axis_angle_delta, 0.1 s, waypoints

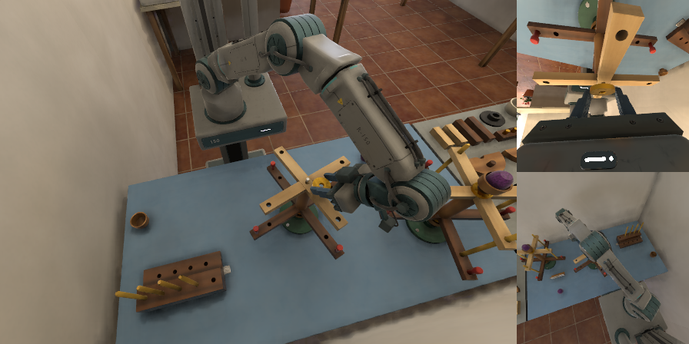R 524 190 289, -61 -35 -71, 50 -87 0, 45. Base. Camera 767 -11 799, -53 9 -84, 24 97 -5

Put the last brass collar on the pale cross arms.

position: -3.1 -1.9 -0.6; rotation: -0.08 0.02 -1.00 0.8; gripper: 3.5
base: 0.0 0.0 0.0
